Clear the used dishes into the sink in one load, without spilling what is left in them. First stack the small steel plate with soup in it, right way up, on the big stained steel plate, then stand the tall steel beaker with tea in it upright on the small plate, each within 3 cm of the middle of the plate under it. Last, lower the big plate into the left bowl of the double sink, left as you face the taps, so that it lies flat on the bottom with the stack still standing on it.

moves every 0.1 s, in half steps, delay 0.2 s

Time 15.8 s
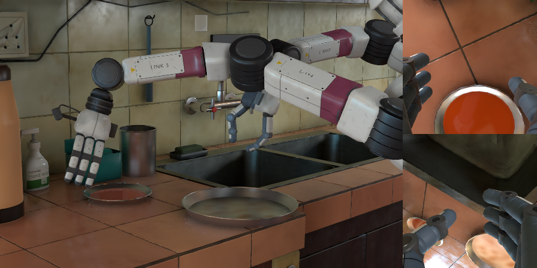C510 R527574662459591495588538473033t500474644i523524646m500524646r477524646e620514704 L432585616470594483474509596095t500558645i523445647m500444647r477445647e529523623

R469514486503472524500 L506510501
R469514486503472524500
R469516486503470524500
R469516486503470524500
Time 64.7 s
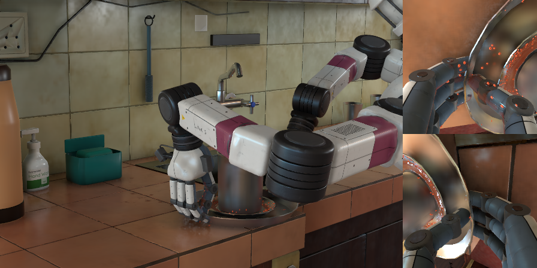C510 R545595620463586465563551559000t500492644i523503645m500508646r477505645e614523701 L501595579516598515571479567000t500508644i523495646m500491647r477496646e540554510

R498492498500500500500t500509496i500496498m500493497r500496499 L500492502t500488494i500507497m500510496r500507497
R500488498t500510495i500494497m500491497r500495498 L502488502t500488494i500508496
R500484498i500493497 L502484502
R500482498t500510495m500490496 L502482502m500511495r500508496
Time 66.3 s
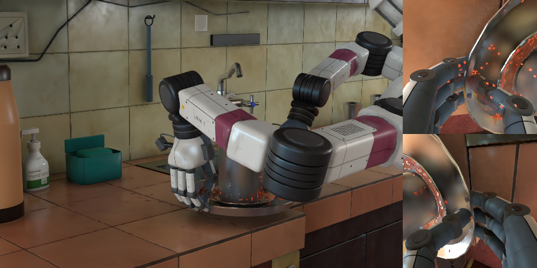C510 R545589621463586466563550559000t500493644i523504646m500509646r477506646e615521701 L501589580516598515571479567000t500507644i523496647m500491647r477496646e540553511

R511498526 L514498530
R515498532500500500500 L517496535
R518496541502500498500 L521496543
R522496547503500495500 L524496550
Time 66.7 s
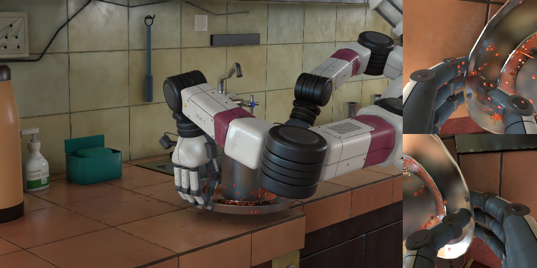C510 R547589626463587466563550559000t500493644i523504646m500509646r477506646e617521705 L503589585516598514571479567000t500507644i523496647m500491647r477496646e538553512

R523496555507500493500 L526498558
R524496560510500490500 L527498564
R521496565512500489500 L524496571
R518496570512500487500 L523496573
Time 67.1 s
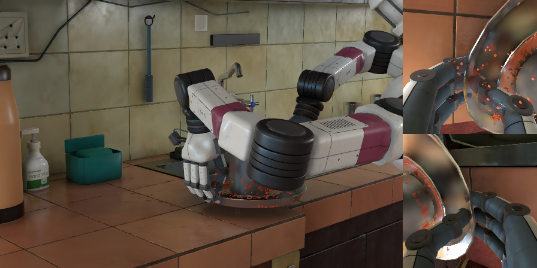C510 R551589636467589469565545561000t500493644i523504646m500509647r477506646e622520711 L508589595515598514571479567000t500507644i523496647m500491647r477496646e533551516

R514496571513500485500 L519498574500500500500
R508496572513500485500i500493496m500489495 L513498575
R504496573512498487500 L509498576
R504496573510498490500t500509496 L507498576
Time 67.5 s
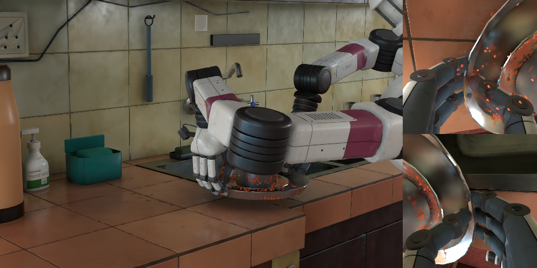C510 R555589651476594478569533565000t500493643i523504646m500509647r477506646e627519716 L512589611515598514571479567000t500507644i523496647m500491647r477496646e526547526

R504498573509500492500 L507498576
R502496573507500493500 L505498576
R502498573505500495500 L505498576
R503498575 L505498576
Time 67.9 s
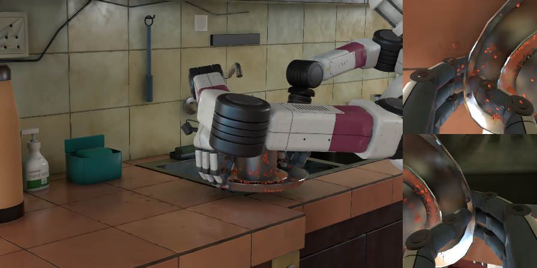C510 R556589665482597483570525567000t500493643i523504645m500509647r477506646e631520720 L513589624516598514571479567000t500507644i523496647m500491647r477496646e518543539

R503498575 L505496576m500512495r500507497e479492569
R503496575 L505496576
R503498575 L505498576
R503498575 L505496576
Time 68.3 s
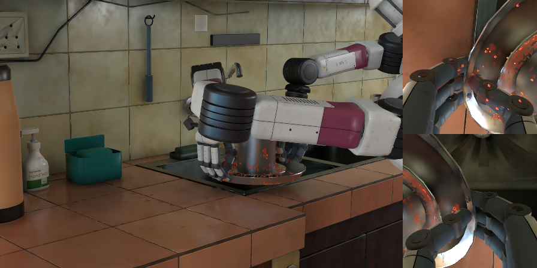C510 R557589683484598485571522567000t500493643i523504645m500509647r477506646e637522725 L515589642516598514571479567000t500507644i523496647m500491647r477496646e513540554

R504498573 L505496576
R504498573 L505496575
R504498569 L504498571
R503498565t500508496m500488494 L505498566e500500563
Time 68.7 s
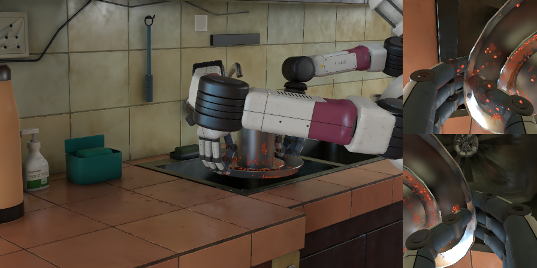C510 R558589699484598485571522567000t500493643i523504645m500509647r477506646e643524730 L515589658516598514571479567000t500507644i523496647m500491647r477496647e511537569

R501496555 L504498558
R501498547 L502498551
R502500538 L502498540
R502504530 L504502532
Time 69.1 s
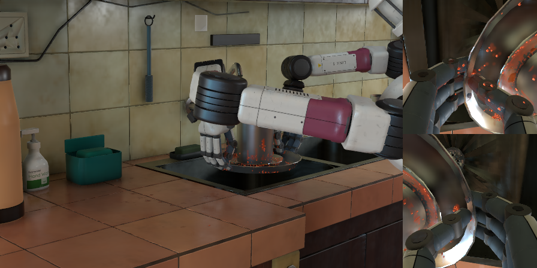C510 R559589712484598485571522567000t500493643i523504645m500509647r477506646e646527733 L516589671516598514571479568000t500507644i523496647m500491647r477496647e511537583

R500510522 L503510526
R499516516 L502516520
R500522510 L500522512
R499528504 L501528506
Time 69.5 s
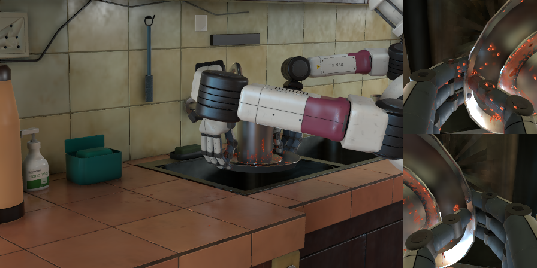C510 R560591718485598485571521567000t500493643i523504645m500509647r477506646e648529734 L517591678516598514571479568000t500507644i523496647m500491647r477496647e512536590

R500536500 L502538502e498520498
R500544498 L502544502e497524496
R499548496 L502548500e497524496
R501550496 L502548500e498522498
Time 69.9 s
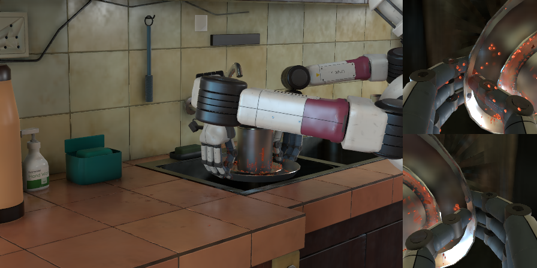C510 R560598719484598485571521567000t500493643i523504645m500509647r477506646e648532735 L517598679516598514571479567000t500507644i523496647m500491647r477496647e512539591

R501548496 L502548498e498522498
R501546496t500507497i500492497m500487494r500496499 L504544497e498520498
R501538494 L504538497
R501534494 L504534497
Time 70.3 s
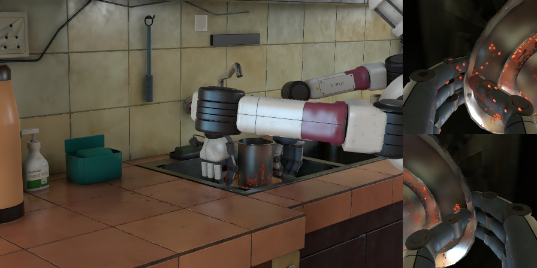C510 R560608719484598485571521567000t500493643i523504645m500509647r477506646e647537736 L517608679516598514571479568000t500507644i523496647m500491647r477496647e511544591

R503530493 L503530495
R502530491 L505530495
R502530491 L505530495
R504530491502500502500 L505530495502500502500
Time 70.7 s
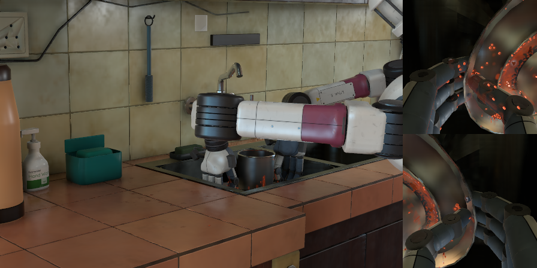C510 R561616718484598486571521567000t500493644i523504646m500509647r477506646e647541736 L518616678516598514571479568000t500507644i523496647m500491647r477496647e511547591

R504528491 L507528495503500504500
R504528491503500504500 L507526495505500503500e498516490
R502526491503500504500 L505524495505500503500t500489495i500509496m500513494e498518490
R502520491503500504500 L503520495
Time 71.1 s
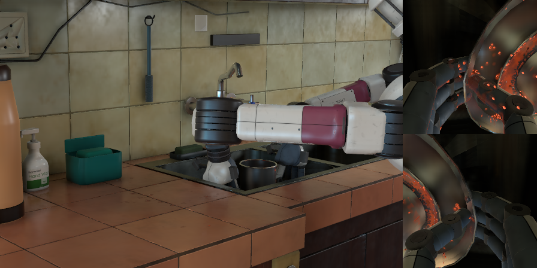C510 R562623717484598487571521567000t500493644i523504646m500509647r477506646e647543736 L519623676514598515571479567000t500507644i523496647m500491647r477496647e511550590

R501514494 L504514497503502504500
R499510496502498502500 L502510500
R499510496502498502500 L502510500502500502500
R499510496m500486493r500495498 L500510500
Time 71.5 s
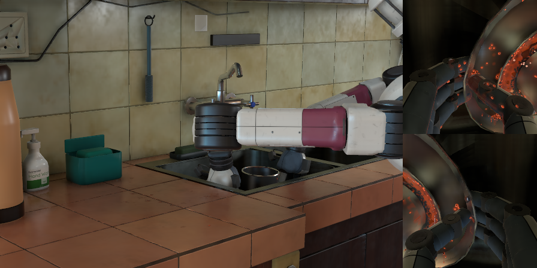C510 R563628716482598489571521567000t500493644i523504646m500509647r477506646e647545737 L520628676512598517572479567000t500507644i523496647m500491647r477496646e510552588

R499508496500500502500 L500510500
R497508496 L500508502
R497508496 L500506502
R497504496 L500504502
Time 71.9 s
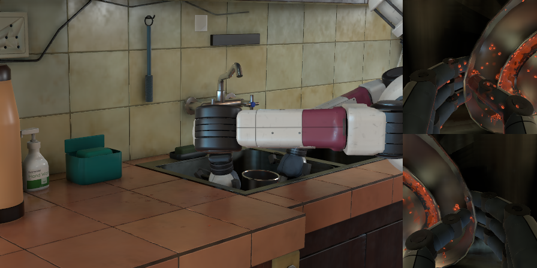C510 R563630716481598490570521568000t500493644i523504646m500509646r477506646e647546737 L520631676512598518571479567000t500507644i523496647m500491647r477496647e510553588

R499500496
L502498500
hold
hold
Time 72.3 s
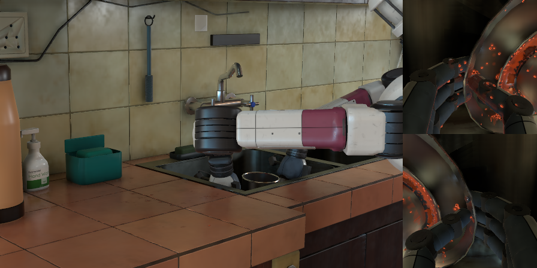C510 R563632716481598490570521568000t500493644i523504646m500509646r477506646e647547737 L520632676512598518571479567000t500507644i523496647m500491647r477496647e510554588

hold
R497498496
R497498496500500502500 L500498502502500502500
R497500496 L500500502
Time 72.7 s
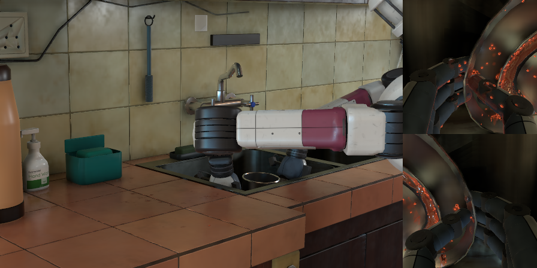C510 R563632716481598490570521568000t500493644i523504646m500509646r477506646e647547737 L520632676512598518571479567000t500507644i523496647m500491647r477496647e510554588

R497500496502500502500 L502500500502502502500
R497500496 L502500500503502504500
R497500495502498502500 L500500500
R499500496 L500500502
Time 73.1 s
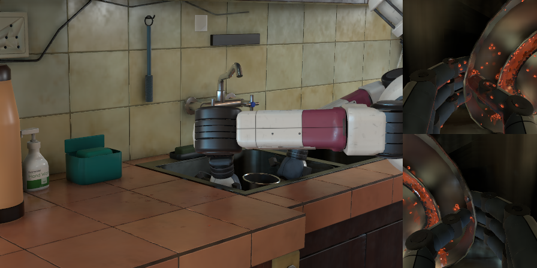C510 R563633716480598491570521568000t500493644i523504646m500509646r477506646e647547737 L520633675511598519572479566000t500507644i523496647m500491647r477496647e510554588

R499502496501500504500 L500502502502500502500
hold
R497500495500500502500 L502500500502500502500
R497502495 L502502500
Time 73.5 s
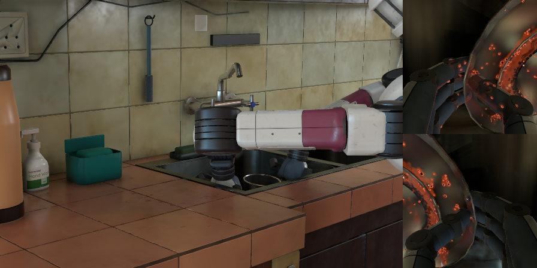C510 R563633716479597492570521568000t500493644i523504646m500509646r477506646e647547737 L520633676510597520572479566000t500507644i523496647m500491647r477496647e510554588

R500500500 L500500500500500500500
R500500498
R499500496
hold
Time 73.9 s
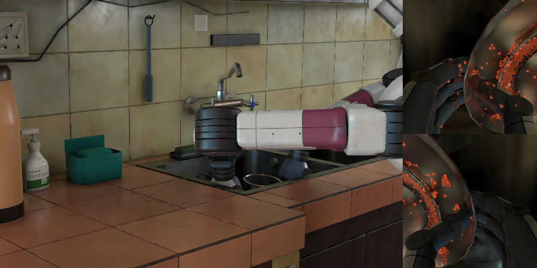C510 R563633716478597492570521568000t500493644i523503646m500509646r477506646e648547737 L520634676509597521572479566000t500507644i523496647m500491647r477496647e510554587

hold
hold
Lt500492496i500507497m500511495r500505498
R499498494 Lt500497499i500503499m500504498r500502499
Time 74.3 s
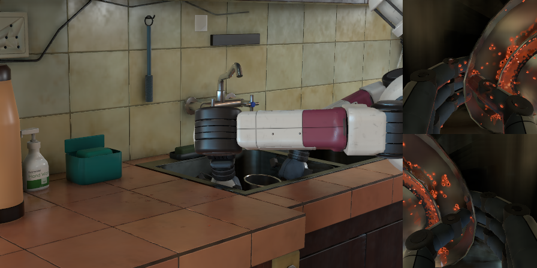C510 R563633716478597492570521568000t500493644i523503646m500508646r477506646e648547737 L520634676509597521572479566000t500507644i523496647m500491647r477496647e510554587

L502498500500502502500t500501500i500499500m500499500r500499500
Lt500502500i500498500m500498500r500498500
Lt500504500i500497500m500498500r500497500
R499500496 Lt500505500i500497499m500497499r500497499
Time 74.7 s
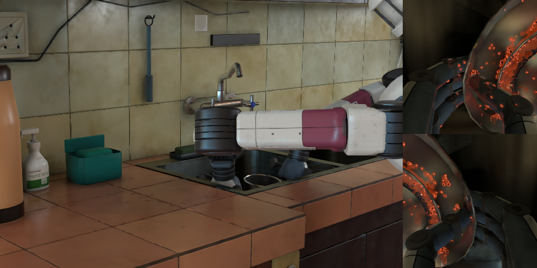C510 R563633716478597492570521568000t500493644i523503646m500508646r477506646e648547737 L520634676509597521572479566000t500508644i523494647m500490647r477495647e510554587

Lt500512501i500491499m500490499r500487500
Lt500512501i500489499m500489499r500486500
Rt500504498i500495497m500490495r500498499 L498500500i500486499m500492499r500489500
R500500500502500500500r500499499 Li500492500m500497500
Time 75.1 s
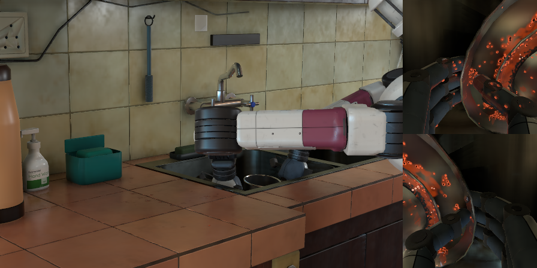C510 R562633716478597492570522568000t500492644i523503646m500508646r477505646e648547737 L520633676509597521572479566010t500513644i523489647m500485647r477490647e510554587

Li500497500
Ri500496498m500491496 Lm500501501
L500498500m500501500
L500490500
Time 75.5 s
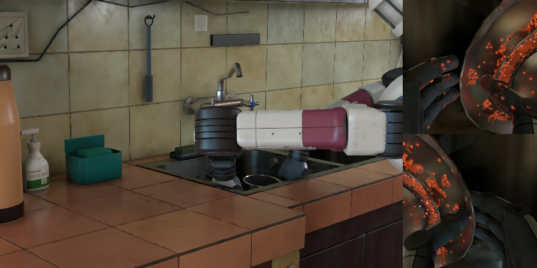C510 R562633716478597493570521568000t500491644i523503645m500508646r477505646e647547737 L520633676509597521573479566027t500522645i523478646m500478647r477479647e510554587

L500478500
L500456500
L500436500
L500422500
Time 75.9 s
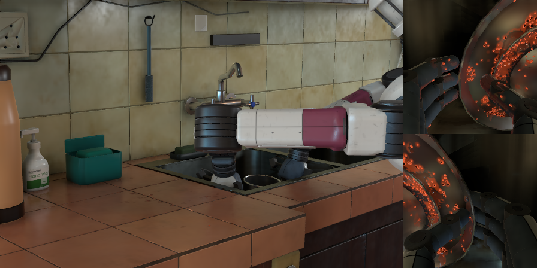C510 R562633716478597492570521568000t500491644i523503645m500508646r477505646e647547737 L520630676509597521573479566026t500522645i523478646m500479647r477479647e510553587

L500416500e500468490
R498500498 L500412500e500470490
R497500496 L500412500e503466493
R495498495502500498500 L500412500e503462495
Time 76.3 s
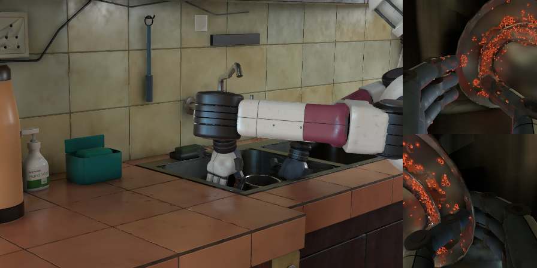C510 R562633716478597492570521568000t500491644i523503645m500508646r477505646e647547737 L520616676509597521573479566026t500522645i523478646m500479647r477479647e510546585

R492496491 L502412498t500503500i500497501m500497500r500497500e504464499
R489498488502500498500 L496422489496500501500t500512500i500489501m500489500r500489500
R485496487501500496500t500506498i500494497m500490495r500498499 L487430478493500504500t500520500i500481500m500481500r500481500
R485496485501500496500t500507498m500489495r500497499 L480438461487500505500t500526500i500475500m500477501r500478501
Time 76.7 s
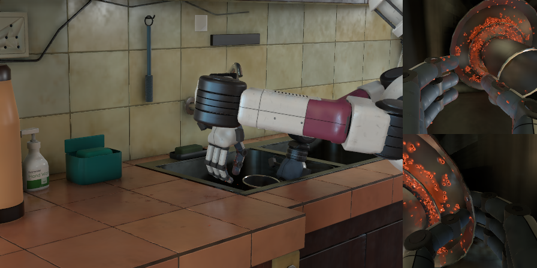C510 R561633715479598493570520568000t500492643i523503645m500508646r477505646e646547736 L520595675509597521573480566028t500524645i523477647m500477647r477477647e511538584

R485496485501500496500t500509497i500493497r500496499 L475446448481500508500t500528500i500473500m500473500r500473500
R485498485501500496500t500507498r500497499 L474452444479500508500t500530499i500472499m500476499r500476499
R485498487t500508497m500488495 L475456446479500508500t500529499i500477500m500472499r500471499e504482489
R485498487500500498500m500488494r500496498 L480468459483500507500t500520499e503488493
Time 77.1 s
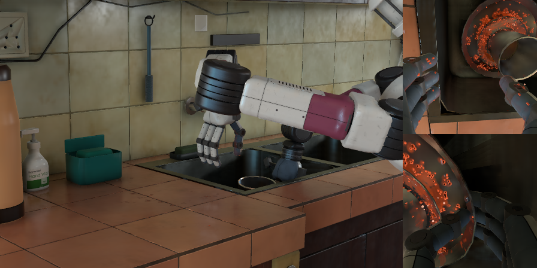C510 R558632712482598494571517569000t500492644i523503645m500508646r477505646e641546734 L516582666504599511573490567083t500551646i523449648m500450648r477450648e512531581

R485500487499500496500t500507497i500494497m500489494r500497498 L487482476489500504500i500493500
R485500487t500504498i500495497m500490495r500499499 L494490489t500505499i500495499
R485500485500500498500t500505498
R485500487i500495498
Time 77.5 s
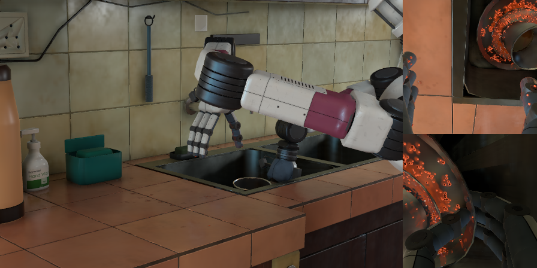C510 R555632709485599494571515569000t500492644i523503645m500508646r477505646e637547731 L512576658500600501573499568126t500574645i523429647m500426647r477426647e513527579

R485500489500500498500 Li500499500
R488500490
R490500492t500506498i500494497r500497499
R495500493t500505499i500495498r500498500
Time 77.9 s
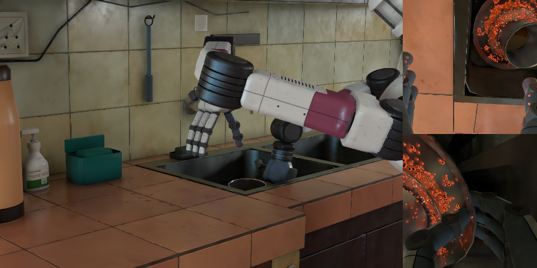C510 R553632706486599493571515568000t500492644i523503645m500508646r477506646e634547729 L512576658500600500573500568126t500576645i523426646m500426647r477426647e513527579

R497500496
R497500496t500505498i500494497m500489495r500497499
Rt500507497i500493496m500488494r500496498
R497500496t500508497i500492496m500487494r500495498
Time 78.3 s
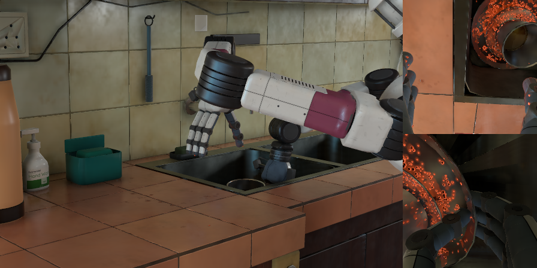C510 R552632705486599494572515568000t500493644i523504646m500509646r477506646e632547728 L512576658500600500573500568126t500576645i523426647m500426647r477426647e513527579

Rt500507497
Rr500495498
hold
hold
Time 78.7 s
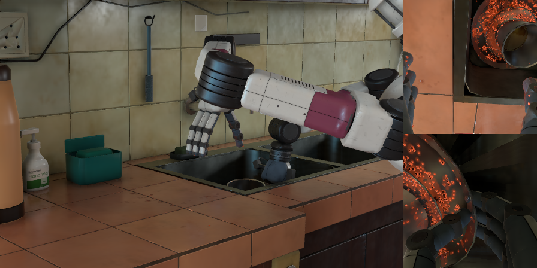C510 R552632705486599494572515568000t500493644i523504646m500509646r477506646e632547728 L512576658500600500573500568126t500576645i523426647m500426647r477426647e513527579

hold
hold
hold
hold
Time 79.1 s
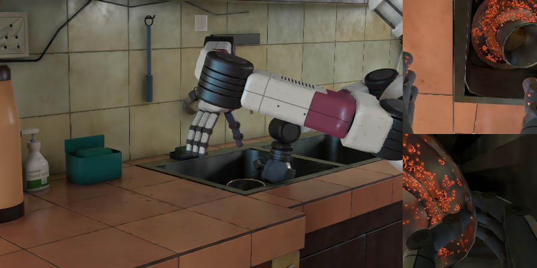C510 R552632705486599494572515568000t500493644i523504646m500509646r477506646e632547728 L512576658500600500573500568126t500576645i523426647m500426647r477426647e513527579

hold
hold
hold
hold
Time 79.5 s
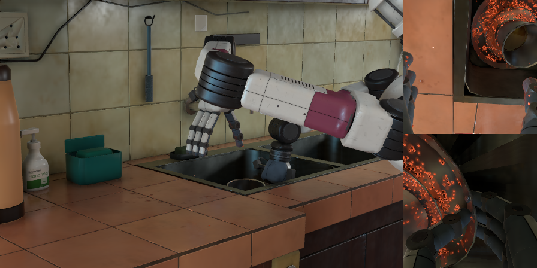C510 R552632705486599494572515568000t500493644i523504646m500509646r477506646e632547728 L512576658500600500573500568126t500576645i523426647m500426647r477426647e513527579

hold
hold
hold
hold
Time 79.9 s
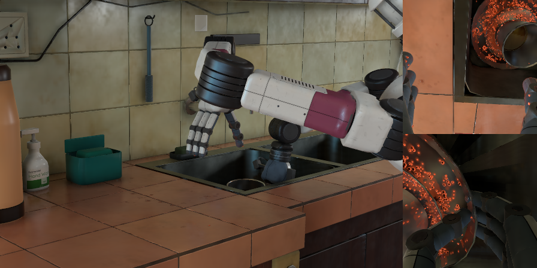C510 R552632705486599494572515568000t500493644i523504646m500509646r477506646e632547728 L512576658500600500573500568126t500576645i523426647m500426647r477426647e513527579

hold
hold
Rt500506497m500486493
hold
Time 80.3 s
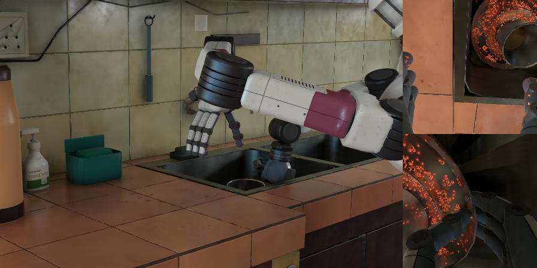C510 R552632705486599494572515568000t500493644i523504646m500509646r477506646e632547728 L512576658500600500573500568126t500576645i523426647m500426647r477426647e513527579

hold
R497500496
hold
hold
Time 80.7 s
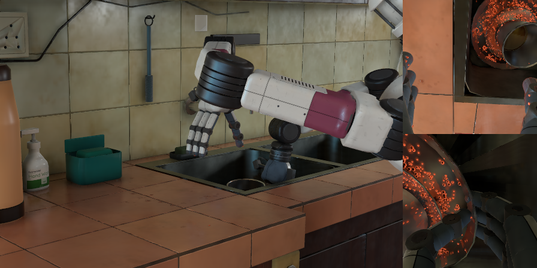C510 R552632705486599494572514568000t500493644i523504645m500509646r477506646e632547728 L512576658500600500573500568126t500576645i523426647m500426647r477426647e513527579

hold
hold
hold
R500500500
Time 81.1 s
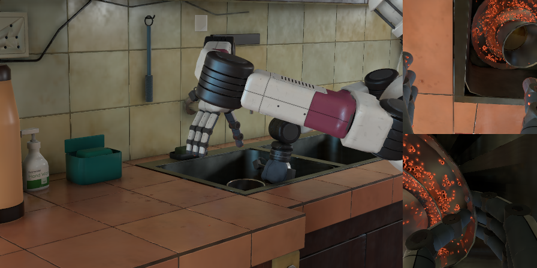C510 R552632705486599494572514568000t500493643i523504645m500509646r477506646e632547728 L512576658500600500573500568126t500576645i523426647m500426647r477426647e513527579

hold
hold
hold
R500500500
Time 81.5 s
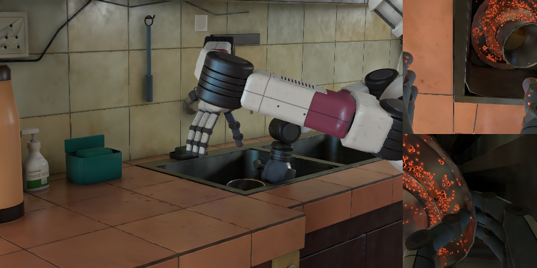C510 R552632705486599494572515568000t500493644i523503645m500509646r477506646e632547728 L512576658500600500573500568126t500576645i523426647m500426647r477426647e513527579

hold
hold
hold
hold
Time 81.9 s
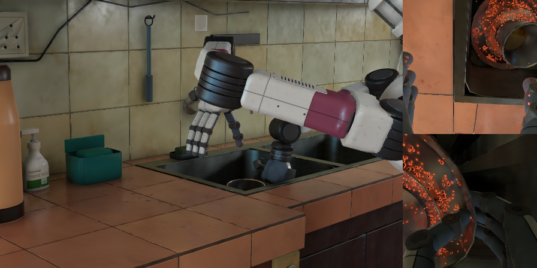C510 R552632706486599493572515568000t500492644i523503645m500508646r477505646e632547728 L512576658500600500573500568126t500576645i523426647m500426647r477426647e513527579

hold
hold
hold
hold
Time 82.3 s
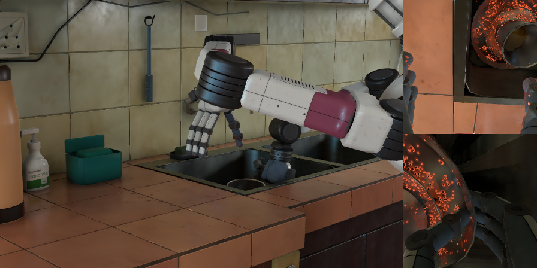C510 R552632706486599493572515568000t500492644i523503645m500508646r477505646e632547728 L512576658500600500573500568126t500576645i523426647m500426647r477426647e513527579

Rt500504499i500496498m500493497r500498499
Rt500501500i500499500m500499500r500500501
Rt500498500i500502500m500502500r500502500
Rt500497500i500503500m500503500r500503500
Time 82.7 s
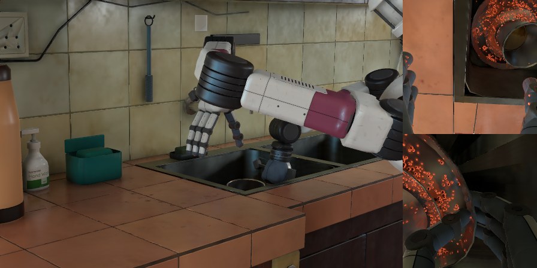C510 R552632706486599493572515568000t500492644i523503645m500508646r477505646e632547728 L512576658500600500573500568126t500576645i523426647m500426647r477426647e513527579

Rt500496499i500504499m500503499r500504499
Rt500491500i500510500m500508500r500509500
Rt500488501i500514501m500510500r500512500
Ri500512501r500511500
